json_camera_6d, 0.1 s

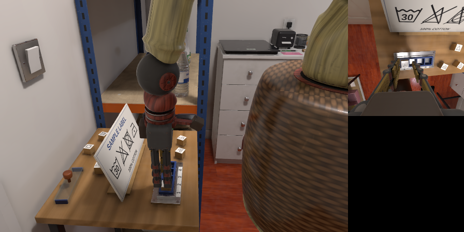R -27 147 621, 1 82 57, 5 -57 82, 38. Camera 483, -1 -89 -45
{"arm": {"position": [-0.027, 0.147, 0.621], "rotation": [-0.999, -0.020, 0.049, 0.052, -0.572, 0.818], "gripper": 0.038}}

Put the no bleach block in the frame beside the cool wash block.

{"arm": {"position": [-0.058, 0.110, 0.612], "rotation": [-1.000, 0.000, 0.004, 0.003, -0.565, 0.825], "gripper": 0.038}}
